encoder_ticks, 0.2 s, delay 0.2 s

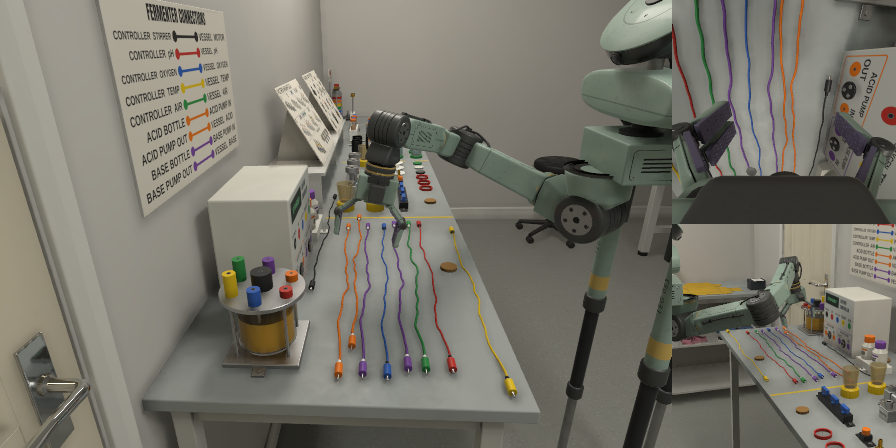R joints 51 104 -69 107 101 -97 -32, 717 48 120, 21 4 -98, 98 1 21, 119. Torso joints 587. Base. Camera 692 969 528, 9 -92 -37, -100 -8 -4
2625,3232,1258,3260,3192,945,1687,119,587,0,0,2048

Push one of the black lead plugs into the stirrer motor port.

2523,3222,1193,3058,3136,964,1573,71,588,0,0,2048
